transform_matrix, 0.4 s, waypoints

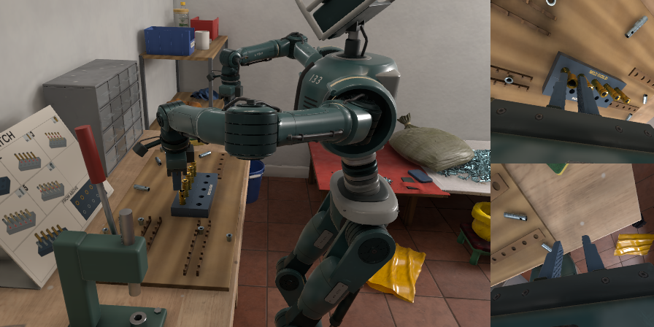R 373 -340 133, 0 0 -100, -26 -97 0, 32. L 467 157 109, 7 -26 -96, 25 -93 27, 17. Base. Camera 252 1066 598, 4 -90 -42, -100 -5 3
right matrix: 0.965 -0.261 0.003 0.373 -0.261 -0.965 0.001 -0.340 0.003 -0.002 -1.000 0.133; gripper: 0.032
left matrix: 0.966 0.250 0.066 0.467 0.258 -0.929 -0.264 0.157 -0.005 0.272 -0.962 0.109; gripper: 0.017
base: 0.000 0.000 0.000

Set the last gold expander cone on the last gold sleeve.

right matrix: 0.965 -0.261 0.003 0.373 -0.261 -0.965 0.001 -0.339 0.003 -0.001 -1.000 0.133
left matrix: 0.967 0.243 0.074 0.468 0.254 -0.928 -0.274 0.156 0.002 0.284 -0.959 0.108; gripper: 0.000
